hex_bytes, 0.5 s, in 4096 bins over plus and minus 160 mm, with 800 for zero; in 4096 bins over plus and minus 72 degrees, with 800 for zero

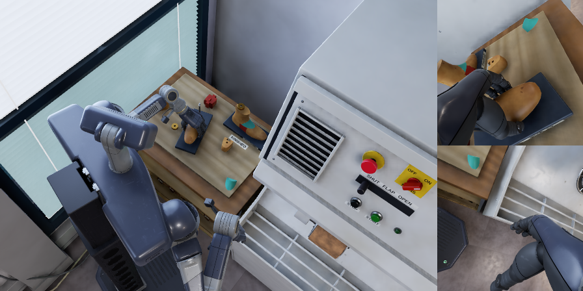R 93 1428 439, -34 91 -25, 73 42 53, 96, tips 15 -12 123, 21 106 124, 4 106 125, -13 107 122, -28 104 102. L -32 1598 994, 0 100 1, -93 -1 37, 53, tips 14 -12 125, 22 -81 126, 4 -80 125, -12 -78 122, -28 -76 109. Base. Camera 1666, 5 86 50, 100 -6 0

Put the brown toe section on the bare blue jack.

8008008008008008000008008008008008008008008008008008008008008008007FD7FC820800800800998800800800800800800800800800800800800800800800800800800
